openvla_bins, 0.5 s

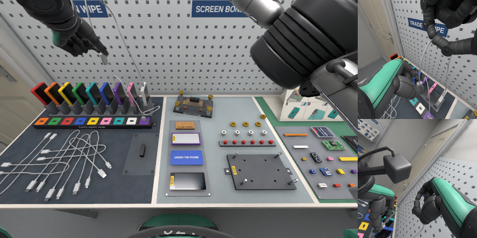R -226 -307 317, -57 48 67, -81 -48 -34, 0, tips 18 39 107, 19 51 108, 7 45 63, -10 43 56, -22 41 51. L -232 -203 383, 24 18 95, 88 38 -30, 6, tips 15 -31 124, 15 -62 125, 7 -44 74, -10 -40 66, -21 -39 59. Base. Head 0 43. Camera 488, 0 -67 -74

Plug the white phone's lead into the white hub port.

128 128 128 128 128 128 1 128 128 128 128 128 128 128 128 128 128 128 128 128 128 128 128 128 128 128 128 128 0 128 122 128 129 135 128 128 128 128 128 128 128 128 128 128 128 128 128 128 128
